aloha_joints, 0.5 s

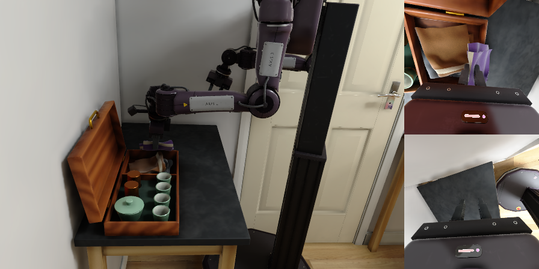R joints -35 2 -5 127 -3 -74 88, 338 -188 164, 31 5 -95, -93 -17 -32, 30. L joints -4 1 14 92 -61 -73 68, 430 212 91, 16 -19 -97, 35 -91 24, 12. Torso joints 946. Base. Camera -9 1132 600, 25 -87 -41, -95 -30 6
[-0.071, 0.018, 0.252, 1.605, -1.069, -1.272, 1.192, 0.11, -0.616, 0.042, -0.080, 2.224, -0.056, -1.285, 1.539, 0.27, 0.946, 0.000, 0.000, 0.000]

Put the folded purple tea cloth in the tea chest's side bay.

[-0.051, 0.017, 0.388, 1.537, -1.193, -1.237, 1.174, 0.06, -0.616, 0.043, -0.080, 2.224, -0.056, -1.285, 1.539, 0.27, 0.946, 0.000, 0.000, -0.001]
